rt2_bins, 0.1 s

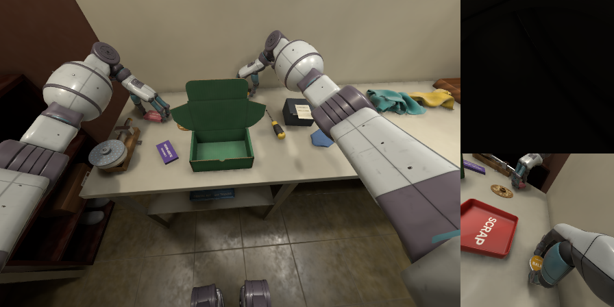R 975 -155 23, -1 0 -100, 27 96 0, 40, tips 22 28 153, 30 89 154, 6 89 154. L 832 302 27, 0 -2 -100, 32 95 -2, 85, tips 21 -6 154, 30 -112 155, 6 -112 154. Base. Camera 230 -6 505, 58 -5 -81, -9 -100 0

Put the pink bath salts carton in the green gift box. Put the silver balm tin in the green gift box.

0 126 127 136 128 128 128 202 128 128 128 128 128 128 128 128 128 126 127 139 128 128 128 104 128 127 128 128 128 128 128 128 128 128 128 128
